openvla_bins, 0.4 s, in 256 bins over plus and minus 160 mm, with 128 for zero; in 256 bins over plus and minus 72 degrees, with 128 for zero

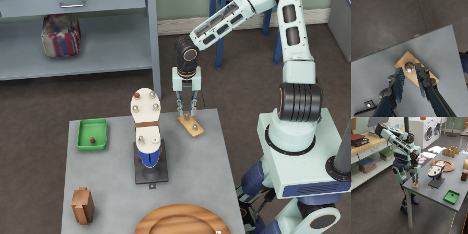R 41 -26 1671, 2 68 73, 100 -2 -1, 25. Base. Camera 1267, -2 -68 -73

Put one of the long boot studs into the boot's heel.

128 137 138 129 127 127 46 128 128 128
